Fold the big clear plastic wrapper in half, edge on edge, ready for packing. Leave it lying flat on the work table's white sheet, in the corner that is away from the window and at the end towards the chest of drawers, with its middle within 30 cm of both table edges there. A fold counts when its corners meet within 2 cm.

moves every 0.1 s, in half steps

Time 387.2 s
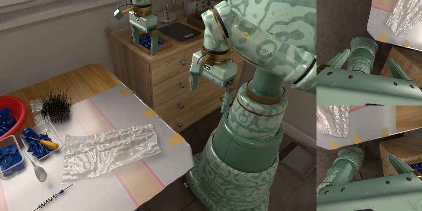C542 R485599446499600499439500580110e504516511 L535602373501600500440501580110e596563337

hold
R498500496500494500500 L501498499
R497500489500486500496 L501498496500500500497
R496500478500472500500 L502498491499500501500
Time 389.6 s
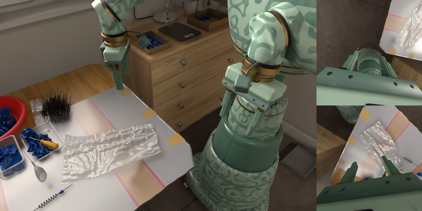C542 R470599393500600500495500400071e494544463 L545595341487599490440500580063e615559316

R487500458500444500500 L505496486499500501497
R490498466497454500500e501506466 L505496488499500501500
R495498476497468500500 L502496491
R497500489500484500500
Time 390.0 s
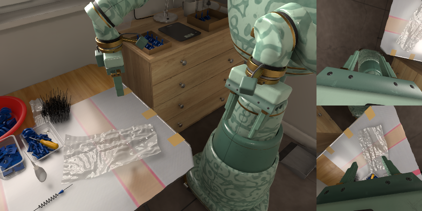C542 R468599386501600500525500403071e493544455 L546594338486599490440500580060e617558314

hold
hold
R501498501499500501500
hold
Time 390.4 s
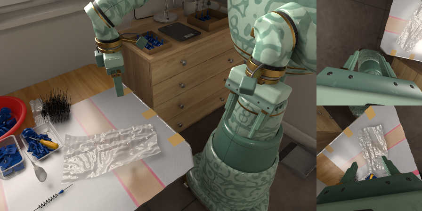C542 R468599386500600500526500404071e493544454 L546594338486599490440500580060e617558314

R500500500 L501500499
R500508500e496502499 L501506499e501506499
R500518500e490510502 L501518501e500514494
R501530501e489520503 L501530501e497524489
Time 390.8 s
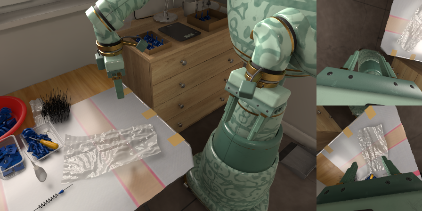C542 R468602386500600500526500404071e492545455 L546597338486599490440500580060e617560314

R501538499e490530502 L500538500e497530486
R500548500e492534500 L500548500e498534487
R500550500e492536500 L500550500e498536490
R501542501e492536500 L500544500e498536490
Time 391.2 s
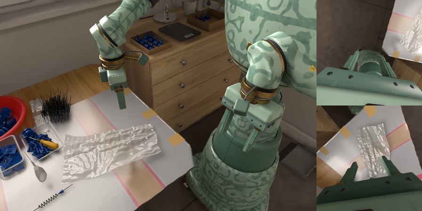C542 R468613386500600500526500404071e491553455 L546608338486599490440500580060e616567311

R501538501500500500500e492536500 L500538500e497536492
R501536501e492534500 L501536501e495536490
R500538500e492536500 L501538501e495536490
R500538500e492536500 L500538500e495536490
